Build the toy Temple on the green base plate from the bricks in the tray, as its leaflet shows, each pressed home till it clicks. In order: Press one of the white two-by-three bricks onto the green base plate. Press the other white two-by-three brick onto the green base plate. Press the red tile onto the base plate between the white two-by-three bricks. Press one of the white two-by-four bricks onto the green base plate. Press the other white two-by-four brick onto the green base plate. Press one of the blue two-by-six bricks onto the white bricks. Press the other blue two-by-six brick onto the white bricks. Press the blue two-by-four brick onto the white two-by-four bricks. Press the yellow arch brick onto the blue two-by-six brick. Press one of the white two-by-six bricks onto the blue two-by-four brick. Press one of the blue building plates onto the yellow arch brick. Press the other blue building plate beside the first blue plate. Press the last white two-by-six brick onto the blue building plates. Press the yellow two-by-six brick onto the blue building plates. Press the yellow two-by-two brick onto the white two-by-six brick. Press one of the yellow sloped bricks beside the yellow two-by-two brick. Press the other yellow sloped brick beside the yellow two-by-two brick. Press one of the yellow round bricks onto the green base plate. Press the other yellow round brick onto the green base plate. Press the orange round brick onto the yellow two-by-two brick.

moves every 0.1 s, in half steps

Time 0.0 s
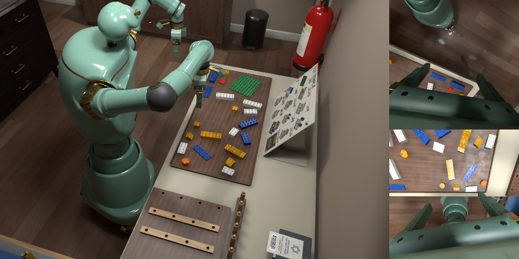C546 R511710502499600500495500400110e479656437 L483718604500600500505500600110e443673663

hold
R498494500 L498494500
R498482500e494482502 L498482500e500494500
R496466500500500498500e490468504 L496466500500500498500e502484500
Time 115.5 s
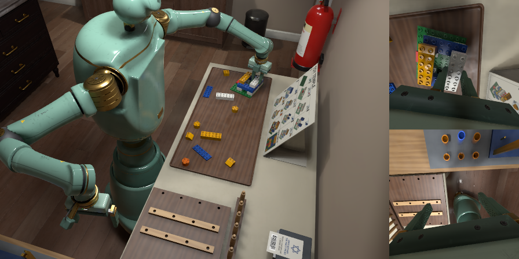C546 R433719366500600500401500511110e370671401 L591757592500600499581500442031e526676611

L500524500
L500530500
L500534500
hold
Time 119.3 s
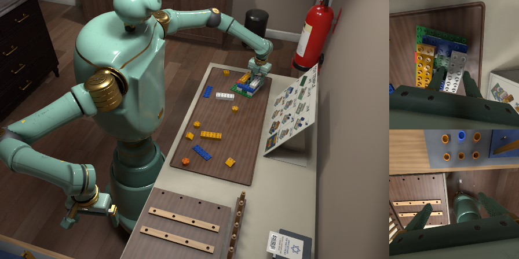C546 R433719366500600500401500511110e370671401 L591758592500600500581500442044e526676611

L494464500500504500540
L483452498500512500540
L464454497500522500540
L443472497500530500525
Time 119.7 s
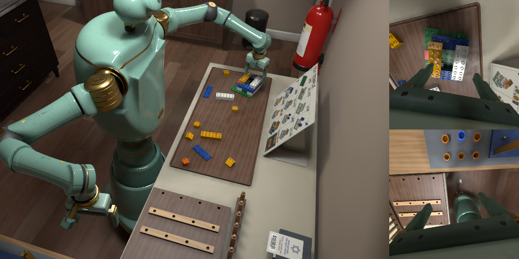C546 R433719366500600500401500511110e370671401 L585749591501600500574500432107e522672617

L430490494498534501500
L426498493499536502500
L426502493501538502500
L426502493501538502500
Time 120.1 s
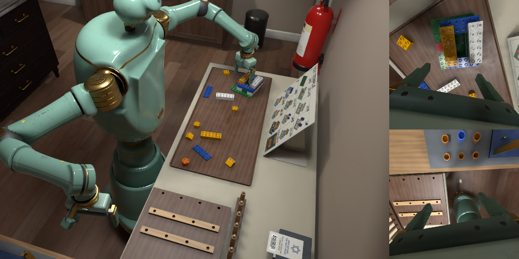C546 R433719366500600500401500511110e370671401 L569749590501600500552500415109e513670627

L426502493499536502500
L426502493499536502500
L424504494501536502500
L426508493501538502500
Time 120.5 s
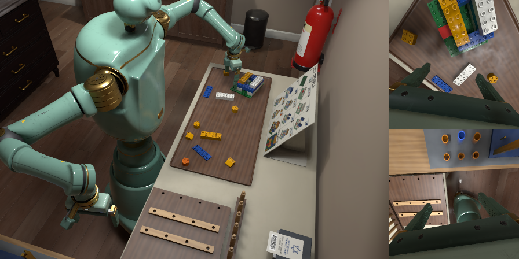C546 R433719366500600500401500511110e370671401 L553749588501600500527500404109e503668633

L428516493501538502500
L430522494501536502500
L432526493501536502500
L432530494498536501500
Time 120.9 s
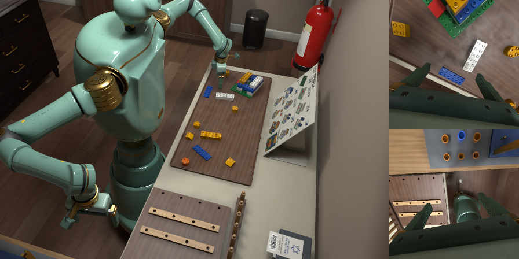C546 R433719366500600500401500511110e370671401 L538754587500600501499501400109e496668637

L432532495498536501500
L436532494501534502500
L449530495501530502500
L470528496500522500500
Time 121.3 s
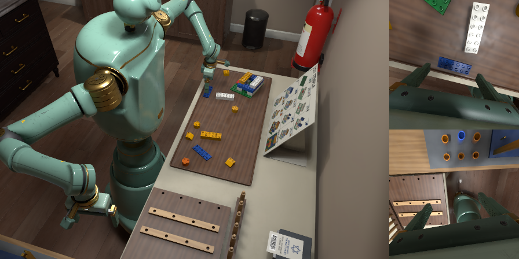C546 R433719366500600500401500511110e370671401 L525761586500600500475500403109e493668638

L485520498500512500500
L494508500500506500500
hold
hold
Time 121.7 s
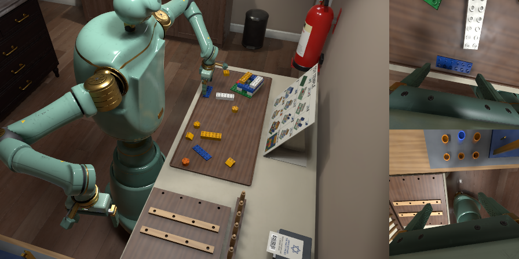C546 R433719366500600500401500511110e370671401 L524763586500600500471500404109e493668638

hold
hold
hold
L502500499
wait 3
L504504501
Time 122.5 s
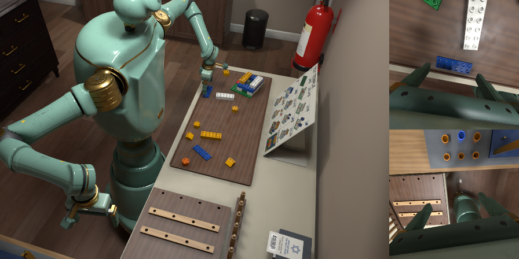C546 R433719366500600500401500511110e370671401 L524763585500600500471500404109e493669638

L509514502
L506524500
L504532501
L502528501
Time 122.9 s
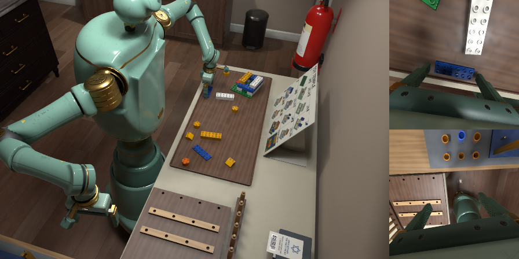C546 R433719366500600500401500511110e370671401 L526769586500600500471500404109e496671637

L500518500
L500508500
hold
hold
L500498500500498500460
